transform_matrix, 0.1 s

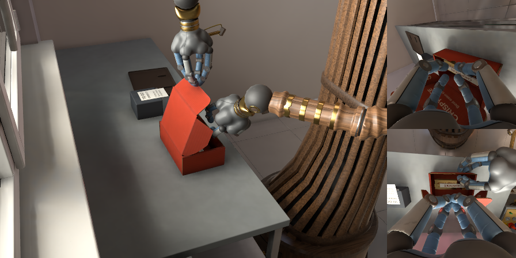R 611 6 1063, -10 5 -99, 65 76 -3, 0, tips 0 -11 179, 10 -1 181, 2 9 179, -9 1 180. L 554 62 911, 15 -70 -70, -65 47 -60, 26, tips 0 23 179, 23 0 179, 0 -23 179, -22 0 179. Base. Camera 1021 1135 1675, -28 -78 -56, -94 33 0
right matrix: -0.756 0.646 -0.102 0.611 0.645 0.762 0.048 0.006 0.109 -0.030 -0.994 1.063; gripper: 0.000; thumb: 0.000 -0.011 0.179; index: 0.010 -0.001 0.181; middle: 0.002 0.009 0.179; ring: -0.009 0.001 0.180
left matrix: -0.749 -0.647 0.145 0.554 -0.541 0.470 -0.697 0.062 0.383 -0.601 -0.702 0.911; gripper: 0.026; thumb: 0.000 0.023 0.179; index: 0.023 0.000 0.179; middle: 0.000 -0.023 0.179; ring: -0.022 0.000 0.179
base: 0.000 0.000 0.000

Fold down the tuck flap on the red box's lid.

right matrix: -0.757 0.645 -0.104 0.611 0.644 0.764 0.049 0.006 0.111 -0.030 -0.993 1.062; thumb: 0.000 0.014 0.163; index: -0.027 0.000 0.152; middle: 0.000 -0.024 0.154; ring: 0.026 0.000 0.152
left matrix: -0.748 -0.647 0.146 0.559 -0.534 0.456 -0.712 0.043 0.395 -0.610 -0.687 0.900; ring: -0.023 0.000 0.179
